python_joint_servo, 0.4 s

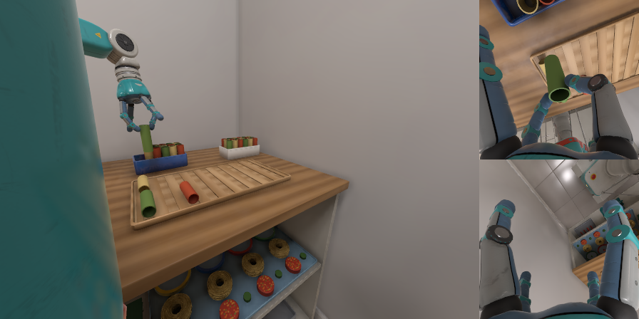R joints 147 53 -123 89 143 -82 -47, 450 -178 347, 0 0 -100, 0 100 0, 126, tips 0 -73 123, 72 0 123, 0 72 123, -72 0 123. L joints 102 136 -105 101 -65 87 1, 226 622 171, 8 -22 -97, 95 32 1, 24, tips 0 19 123, 93 0 111, 0 -19 123, -91 0 113. Torso joints 334. Base. Head 50 17. Camera 137 72 219, 61 74 -30, 77 -64 0
right.servo_j([2.570, 0.920, -2.155, 1.552, 2.499, -1.434, -0.823])
right.gripper.move(0.126)
right.move_thumb(0.000, -0.073, 0.123)
right.move_index(0.072, 0.000, 0.123)
right.move_middle(0.000, 0.072, 0.123)
right.move_ring(-0.072, 0.000, 0.123)
left.servo_j([1.775, 2.373, -1.827, 1.768, -1.131, 1.517, 0.018])
left.gripper.move(0.024)
left.move_thumb(0.000, 0.019, 0.123)
left.move_index(0.093, 0.000, 0.111)
left.move_middle(0.000, -0.019, 0.123)
left.move_ring(-0.091, 0.000, 0.113)
torso.move(0.334)
base.move(0.000, 0.000, 0.000)
head.move(0.880, 0.300)

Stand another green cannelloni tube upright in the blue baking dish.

right.servo_j([2.571, 0.919, -2.155, 1.551, 2.500, -1.436, -0.823])
left.servo_j([1.773, 2.208, -1.946, 1.252, -1.045, 1.506, -0.080])
left.gripper.move(0.022)
left.move_thumb(0.000, 0.018, 0.123)
left.move_middle(0.000, -0.018, 0.122)
left.move_ring(-0.094, 0.000, 0.110)
head.move(0.878, 0.299)
